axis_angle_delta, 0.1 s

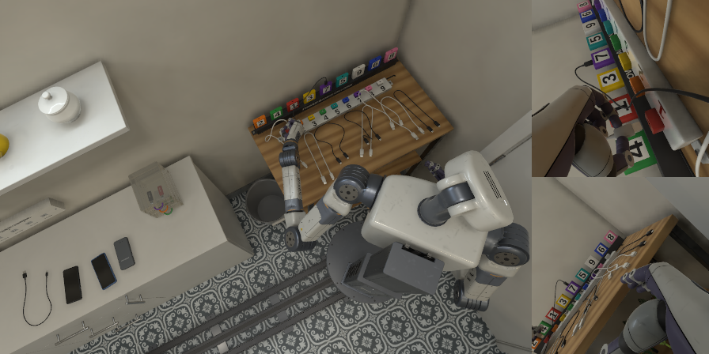R 346 -30 841, -3 100 2, 100 3 1, 96, tips 15 -12 123, 21 106 124, 4 106 125, -13 107 122, -28 104 102. L 330 594 897, 46 80 -38, -87 49 -3, 4, tips 18 -33 106, 19 -60 108, 6 -44 65, -10 -42 57, -22 -42 52. Base. Camera -270 212 2256, 23 25 -94, 42 -90 -13

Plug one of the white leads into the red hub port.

right position: 0.0 0.0 0.0; ring: 0.0 0.0 0.0
left position: 0.0 0.0 -0.2; rotation: -0.17 0.29 -0.94 2.1; gripper: 0.1; thumb: 0.0 -0.2 -0.1; index: 0.1 0.3 -0.2; middle: 0.0 0.0 0.0; ring: 0.0 0.0 0.0; little: 0.0 0.0 0.0
